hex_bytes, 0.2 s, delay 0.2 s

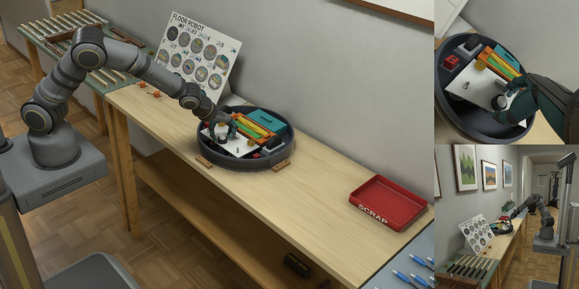R 20 844 1209, 3 100 2, 91 -3 42, 42, tips 12 13 104, 20 68 105, 5 67 105. Base. Camera 922, 0 59 81, 100 -1 0

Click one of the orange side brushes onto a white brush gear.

7FF7F77FA8008008008178008008008008008007FF7FE80D800800800
